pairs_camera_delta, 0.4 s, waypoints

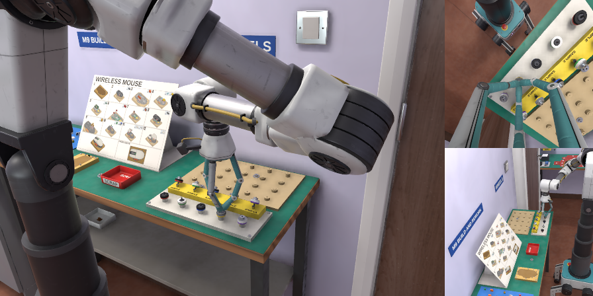R -4 148 900, 4 91 40, 35 -39 85, 0, tips 0 -4 198, 6 4 199, -6 4 199. Camera 545, -5 -91 -40

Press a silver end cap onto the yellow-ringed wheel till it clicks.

position x=+1 y=-5 z=-2 rotation rx=-0.1 ry=+0.0 rz=+0.0 grip=+58 thumb thumb_x=+0 thumb_y=+31 thumb_z=-16 index index_x=-40 index_y=-23 index_z=-25 middle middle_x=+40 middle_y=-23 middle_z=-25
